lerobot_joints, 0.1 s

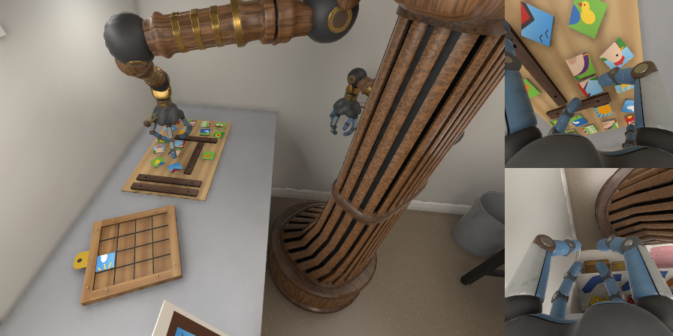R joints -1 -36 1 138 1 -102 -89, 266 -241 23, 0 0 -100, 1 100 0, 50, tips 0 -35 178, 35 0 179, 0 35 179, -35 0 179. L joints 68 87 -126 91 85 -54 -84, 598 532 67, -1 0 -100, 34 94 0, 53, tips 0 36 166, 146 0 158, 0 -36 166, -146 0 157. Torso joints 449. Base. Camera -362 755 785, 59 -41 -70, -56 -83 2
{"right_j1.pos": -1.2, "right_j2.pos": -35.7, "right_j3.pos": 1.0, "right_j4.pos": 137.9, "right_j5.pos": 0.8, "right_j6.pos": -102.3, "right_j7.pos": -89.1, "right_grip.pos": 25, "right_thumb_x.pos": 0.0, "right_thumb_y.pos": -34.6, "right_thumb_z.pos": 178.5, "right_index_x.pos": 34.6, "right_index_y.pos": 0.0, "right_index_z.pos": 178.8, "right_middle_x.pos": 0.0, "right_middle_y.pos": 34.6, "right_middle_z.pos": 178.8, "right_ring_x.pos": -34.6, "right_ring_y.pos": 0.0, "right_ring_z.pos": 178.8, "left_j1.pos": 67.6, "left_j2.pos": 86.6, "left_j3.pos": -125.9, "left_j4.pos": 90.9, "left_j5.pos": 85.4, "left_j6.pos": -54.4, "left_j7.pos": -84.0, "left_grip.pos": 27, "left_thumb_x.pos": 0.0, "left_thumb_y.pos": 35.9, "left_thumb_z.pos": 166.1, "left_index_x.pos": 145.7, "left_index_y.pos": 0.0, "left_index_z.pos": 157.7, "left_middle_x.pos": 0.1, "left_middle_y.pos": -36.3, "left_middle_z.pos": 165.8, "left_ring_x.pos": -145.6, "left_ring_y.pos": 0.0, "left_ring_z.pos": 157.4, "t1.pos": 448.6, "forward.pos": 0.0, "left.pos": 0.0, "turn_left.pos": 0.0}

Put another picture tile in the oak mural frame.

{"right_j1.pos": -1.2, "right_j2.pos": -35.8, "right_j3.pos": 1.0, "right_j4.pos": 138.0, "right_j5.pos": 0.8, "right_j6.pos": -102.4, "right_j7.pos": -89.1, "right_grip.pos": 25, "right_thumb_x.pos": 0.0, "right_thumb_y.pos": -34.7, "right_thumb_z.pos": 178.2, "right_index_x.pos": 34.3, "right_index_y.pos": 0.0, "right_index_z.pos": 178.9, "right_middle_x.pos": 0.0, "right_middle_y.pos": 34.3, "right_middle_z.pos": 178.9, "right_ring_x.pos": -34.3, "right_ring_y.pos": 0.0, "right_ring_z.pos": 178.9, "left_j1.pos": 60.7, "left_j2.pos": 84.6, "left_j3.pos": -124.2, "left_j4.pos": 86.4, "left_j5.pos": 85.8, "left_j6.pos": -55.4, "left_j7.pos": -91.7, "left_grip.pos": 27, "left_thumb_x.pos": 0.0, "left_thumb_y.pos": 35.2, "left_thumb_z.pos": 165.3, "left_index_x.pos": 145.6, "left_index_y.pos": 0.0, "left_index_z.pos": 158.4, "left_middle_x.pos": 0.1, "left_middle_y.pos": -36.1, "left_middle_z.pos": 166.2, "left_ring_x.pos": -145.3, "left_ring_y.pos": 0.0, "left_ring_z.pos": 157.6, "t1.pos": 448.0, "forward.pos": -0.2, "left.pos": 0.0, "turn_left.pos": 0.0}
